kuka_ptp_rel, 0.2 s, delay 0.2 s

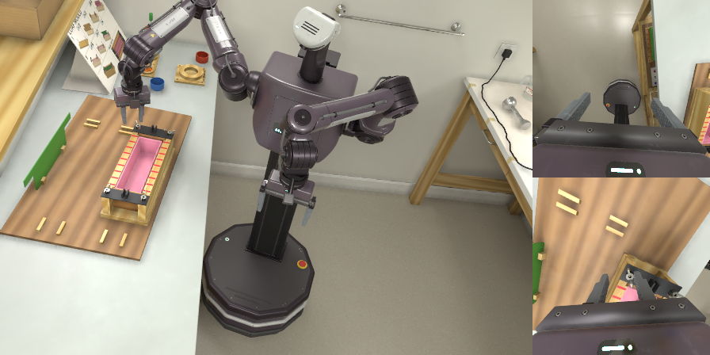R joints 53 143 -70 124 -69 21 41, 144 -551 149, 0 0 -100, -63 78 0, 45. L joints 143 6 -127 79 -74 57 153, 510 52 327, 0 0 -100, 0 -100 0, 110. Torso joints 730. Base. Camera 1394 86 1280, -72 -8 -69, -27 95 17

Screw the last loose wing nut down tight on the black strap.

R: PTP_REL {A1 0.51, A2 -0.34, A3 -0.95, A4 0.28, A5 0.26, A6 -0.93, A7 0.19}
L: PTP_REL {A1 0.09, A2 -0.07, A3 -0.18, A4 -0.20, A5 -0.06, A6 0.23, A7 -0.26}
SET_torso({t1 -1.3})
